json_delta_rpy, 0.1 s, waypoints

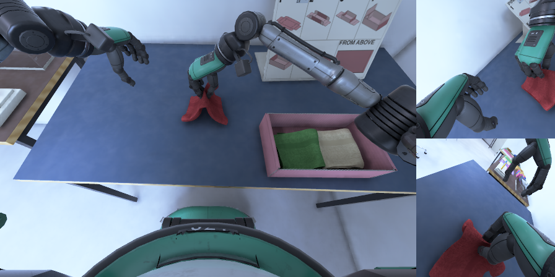R 500 17 86, 1 2 -100, 2 100 2, 5, tips 14 29 124, 17 49 125, 3 49 126, -13 47 121, -28 49 109. L 505 189 175, 15 -10 -98, -94 30 -18, 60, tips 15 -10 124, 21 -84 126, 4 -84 125, -13 -85 122, -28 -87 109. Base. Head 0 52. Camera 145 0 457, 48 0 -88, 0 -100 0

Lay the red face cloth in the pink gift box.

{"right": {"position": {"x": -0.3, "y": -0.4, "z": 27.4}, "rotation": {"roll": 0.2, "pitch": 0.6, "yaw": -0.6}, "grip": 0.00, "thumb": {"thumb_x": 3.2, "thumb_y": 24.2, "thumb_z": -8.1}, "index": {"index_x": 2.0, "index_y": -13.6, "index_z": -5.8}, "middle": {"middle_x": 1.2, "middle_y": -6.7, "middle_z": -4.2}, "ring": {"ring_x": 0.0, "ring_y": -0.2, "ring_z": -0.1}, "little": {"little_x": 0.1, "little_y": 0.0, "little_z": 0.0}}, "left": {"position": {"x": 0.3, "y": 0.2, "z": 27.1}, "rotation": {"roll": 0.0, "pitch": 0.5, "yaw": 0.3}, "thumb": {"thumb_x": 0.0, "thumb_y": 0.1, "thumb_z": 0.7}, "index": {"index_x": -0.3, "index_y": 0.8, "index_z": -0.5}, "middle": {"middle_x": -0.6, "middle_y": 0.0, "middle_z": -0.1}, "ring": {"ring_x": 0.0, "ring_y": 0.7, "ring_z": -0.2}, "little": {"little_x": 0.4, "little_y": 0.1, "little_z": 0.4}}, "base": {"forward": -0.4, "left": -0.1, "turn_left": 0.0}, "head": {"pan": 0.3, "tilt": 0.0}}
